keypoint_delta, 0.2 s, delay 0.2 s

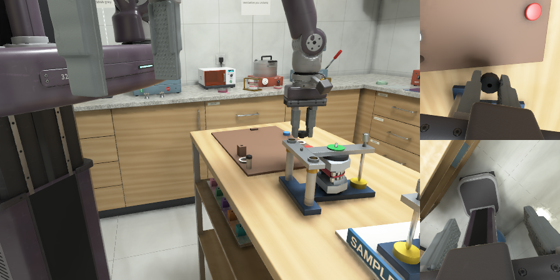R -69 22 255, 0 100 0, -44 0 -90, 94. L 236 227 698, 1 100 1, 100 -1 -4, 26. Base. Camera 1187, -1 33 95, 100 3 0

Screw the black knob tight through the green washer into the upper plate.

R499500500501500500501500500 L508482459488500508510500486 B500500500
